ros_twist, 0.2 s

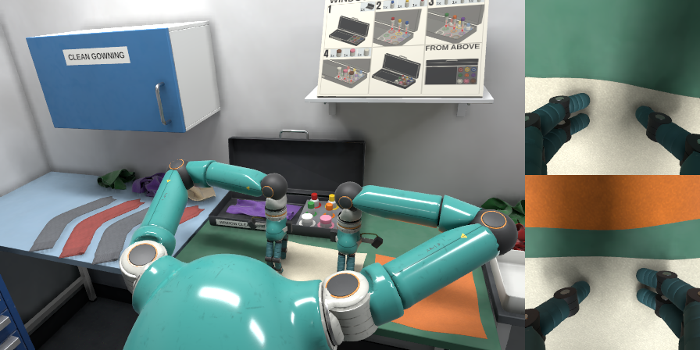R 360 -199 17, -1 0 -100, -100 1 1, 47, tips 0 -32 145, 12 32 146, -12 32 147. L 371 -5 18, -4 -1 -100, 100 0 -4, 46, tips 0 32 145, 12 -31 146, -12 -31 146. Base. Camera -465 -302 698, 85 33 -42, 33 -94 -8

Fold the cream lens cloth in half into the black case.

right_twist: {linear: {x: 0.010, y: 0.002, z: 0.000}, angular: {x: 0.00, y: 0.00, z: 0.00}}
right_gripper: {position: 0.020}
right_thumb: {thumb_x: 0.000, thumb_y: 0.063, thumb_z: -0.015}
right_index: {index_x: 0.000, index_y: -0.046, index_z: -0.009}
right_middle: {middle_x: 0.000, middle_y: -0.048, middle_z: -0.007}
left_twist: {linear: {x: 0.010, y: -0.002, z: 0.000}, angular: {x: 0.00, y: 0.00, z: 0.00}}
left_gripper: {position: 0.038}
left_thumb: {thumb_x: 0.000, thumb_y: -0.006, thumb_z: 0.000}
left_index: {index_x: 0.000, index_y: 0.008, index_z: -0.002}
left_middle: {middle_x: 0.000, middle_y: 0.009, middle_z: -0.002}
cmd_vel: {linear: {x: 0.000, y: 0.000}, angular: {z: 0.00}}
